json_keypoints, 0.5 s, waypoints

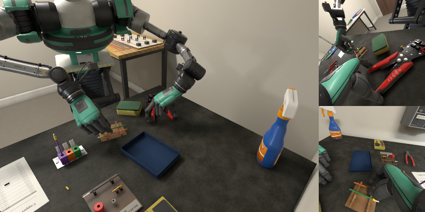R 536 -7 47, 0 47 -88, 100 -1 0, 5, tips 15 32 124, 16 61 126, 6 43 75, -10 40 66, -21 39 60. L 519 206 17, 1 -3 -100, 23 97 -2, 94, tips 15 8 124, 23 -102 125, 6 -101 125, -10 -40 66, -21 -39 59. Base. Camera 1059 -68 457, -76 36 -54, 43 90 0
{"right": {"points": [535.7, -63.0, 152.8, 523.4, -6.9, 46.8, 548.0, -7.1, 46.7], "thumb": [15.2, 32.4, 124.3], "index": [15.7, 60.5, 125.7], "middle": [5.9, 43.5, 74.7], "ring": [-9.7, 40.4, 66.5], "little": [-20.9, 39.3, 60.0]}, "left": {"points": [517.8, 209.3, 136.8, 532.1, 261.6, 15.4, 506.1, 150.3, 18.2], "thumb": [15.2, 7.9, 124.1], "index": [23.2, -101.5, 125.1], "middle": [6.1, -101.5, 125.3], "ring": [-9.6, -40.0, 65.7], "little": [-20.9, -39.1, 59.4]}, "base": [0.0, 0.0, 0.000]}

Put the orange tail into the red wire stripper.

{"right": {"points": [534.8, -58.6, 128.3, 522.2, -2.4, 22.3, 547.5, -2.6, 22.2], "thumb": [15.0, 32.0, 124.2], "index": [15.6, 61.1, 125.8], "middle": [5.8, 43.3, 74.6], "ring": [-9.8, 40.4, 66.9], "little": [-20.7, 39.3, 60.1]}, "left": {"points": [517.9, 209.4, 136.7, 532.2, 261.7, 15.3, 506.2, 150.4, 18.2], "thumb": [15.1, 7.6, 124.2], "index": [23.3, -101.6, 125.1], "middle": [6.2, -101.8, 125.3], "little": [-21.5, -39.2, 59.0]}, "base": [0.1, 0.0, 0.000]}
